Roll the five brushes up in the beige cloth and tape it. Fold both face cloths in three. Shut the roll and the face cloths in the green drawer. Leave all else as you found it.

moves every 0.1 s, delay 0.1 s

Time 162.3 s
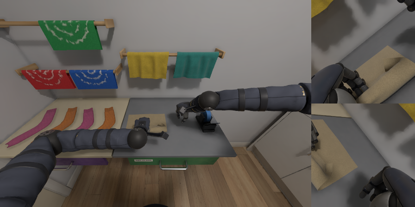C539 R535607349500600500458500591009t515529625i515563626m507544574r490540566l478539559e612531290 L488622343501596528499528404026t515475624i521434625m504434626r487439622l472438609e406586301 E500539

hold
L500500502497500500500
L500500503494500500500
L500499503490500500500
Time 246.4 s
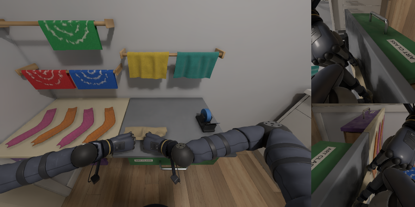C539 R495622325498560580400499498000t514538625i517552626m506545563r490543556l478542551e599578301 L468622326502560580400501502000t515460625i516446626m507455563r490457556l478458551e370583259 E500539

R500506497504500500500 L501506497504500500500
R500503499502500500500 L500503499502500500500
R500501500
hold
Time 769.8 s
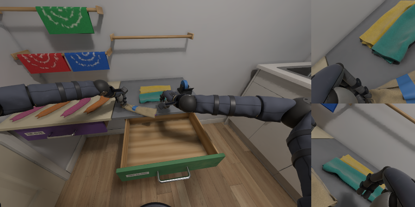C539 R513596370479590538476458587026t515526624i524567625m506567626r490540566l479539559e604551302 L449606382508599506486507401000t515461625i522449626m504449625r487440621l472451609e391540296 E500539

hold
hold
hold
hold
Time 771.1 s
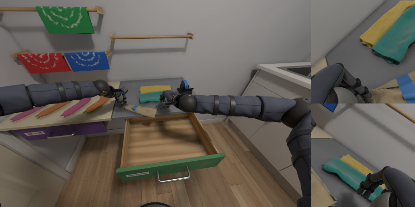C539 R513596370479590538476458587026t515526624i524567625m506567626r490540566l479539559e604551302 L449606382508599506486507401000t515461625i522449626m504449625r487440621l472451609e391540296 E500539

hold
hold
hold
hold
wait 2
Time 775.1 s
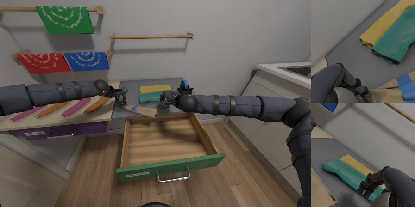C539 R513596370479590538476457587027t515526624i524567625m506568626r490540566l479539559e604551302 L449606382508599506486507401000t515461625i522449626m504449625r487440621l472451609e391540296 E500539

R493505487509505501500
R491505484511506502500
R491506483512506502500
R491506484512506502500
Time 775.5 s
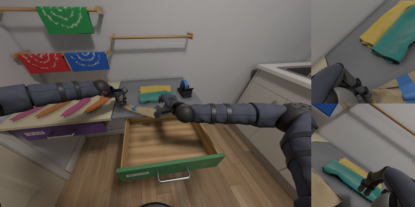C539 R509598365480583552484445582040t515519624i524574626m506574626r490540566l479539559e601560303 L449606382508599506486507401000t515461625i522449626m504449625r487440621l472451609e391540296 E500539

R491506485511506501500e486518507
R491507486510505501500e483516507
R491508489508505501500e482515507
R491509492507505500500
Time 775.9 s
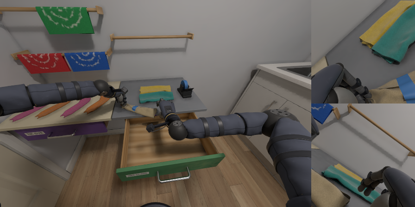C539 R506601359483573566491432573040t515519624i524574625m506574626r490540566l479539559e595568306 L449606382508599506486507401000t515461625i522449626m504449625r487440621l472451609e391540296 E500539

R491510493507505500500
R491510493506505500500
R491510494506506500500
R491509494506505500500
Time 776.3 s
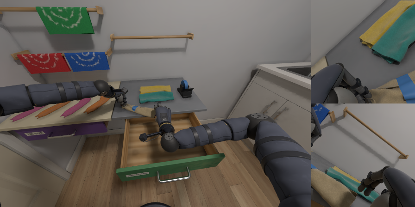C539 R502604356489566574497425566040t515519624i524574625m506574626r490540566l479539559e586575308 L449606382508599506486507401000t515461625i522449626m504449625r487440621l472451609e391540296 E500539

R491509494506504500500
R492509495505504500500
R494509498e487505503
R496507501e492502502
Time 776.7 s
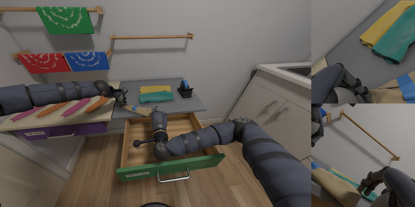C539 R499608354493560580501420560040t515519624i524574625m506574626r490540566l479539559e579580310 L449606382508599506486507401000t515461625i522449626m504449625r487440621l472451609e391540296 E500539

R497505503
R498505504
R499503506
R500501507
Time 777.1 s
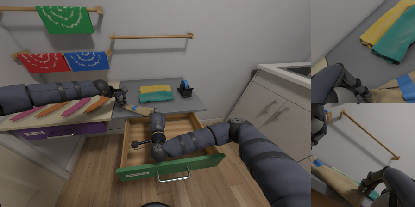C539 R497610356494560580501420560040t515519624i524574625m506574626r490540566l479539559e578580310 L449606382508599506486507401000t515461625i522449626m504449625r487440621l472451609e391540296 E500539

R500500507
R500501506
R500501505
R500500504
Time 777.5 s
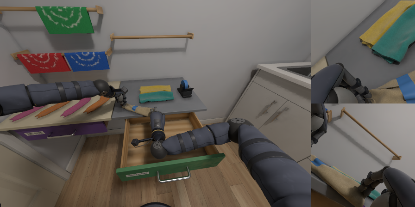C539 R497611359494560579501420561040t515519624i524574625m506574626r490540566l479539559e578580310 L449606382508599506486507401000t515461625i522449626m504449625r487440621l472451609e391540296 E500539

hold
hold
R500500500
hold
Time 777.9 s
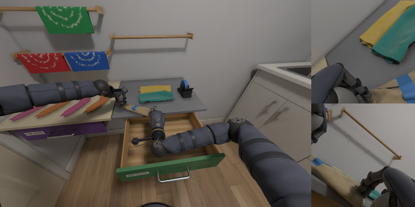C539 R497611359494560580501420560040t515519624i524574625m506574626r490540566l479539559e578580310 L449606382508599506486507401000t515461625i522449626m504449625r487440621l472451609e391540296 E500539

hold
hold
hold
hold
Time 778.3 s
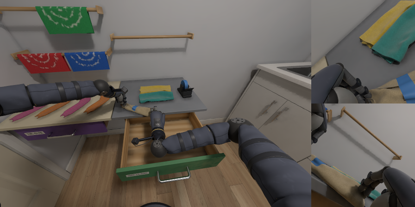C539 R497611359494560580501420560040t515519624i524574625m506574626r490540566l479539559e578580310 L449606382508599506486507401000t515461625i522449626m504449625r487440621l472451609e391540296 E500539

hold
hold
hold
hold
hold
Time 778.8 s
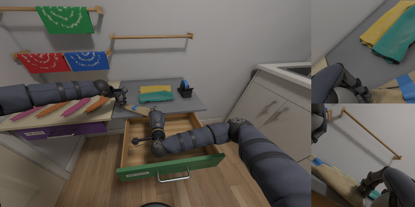C539 R497611359494560580501420560040t515519624i524574625m506574626r490540566l479539559e578580310 L449606382508599506486507401000t515461625i522449626m504449625r487440621l472451609e391540296 E500539

hold
hold
hold
hold
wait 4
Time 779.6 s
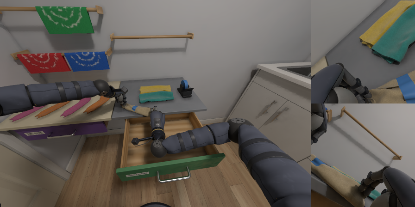C539 R497611359494560580501420560040t515519624i524574625m506574626r490540566l479539559e578580310 L449606382508599506486507401000t515461625i522449626m504449625r487440621l472451609e391540296 E500539

hold
hold
hold
hold
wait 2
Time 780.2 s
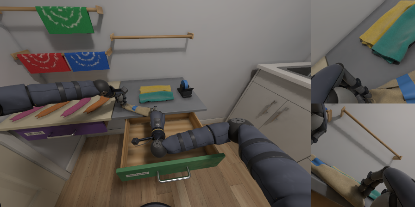C539 R497611359494560580501420560040t515519624i524574625m506574626r490540566l479539559e578580310 L449606382508599506486507401000t515461625i522449626m504449625r487440621l472451609e391540296 E500539

hold
hold
hold
hold
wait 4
